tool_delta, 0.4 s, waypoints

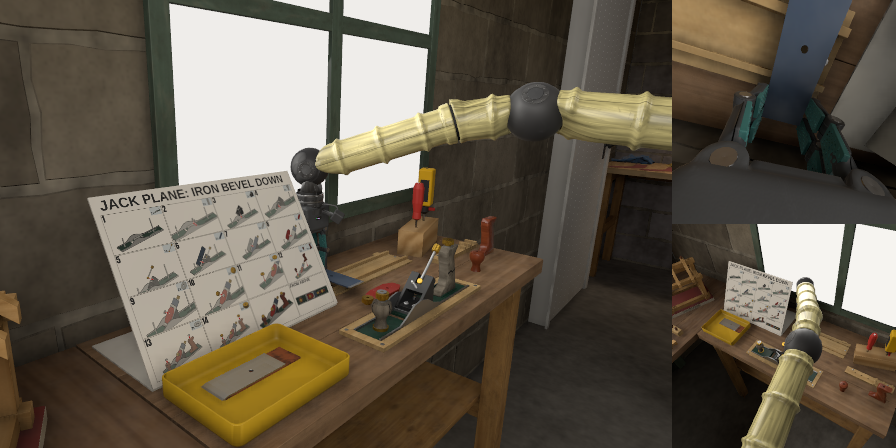R -52 390 1097, 1 100 0, -65 1 -76, 49. Base. Camera 426, 1 26 97, 100 -3 0

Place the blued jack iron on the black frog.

R511498461500501509490 B500500500
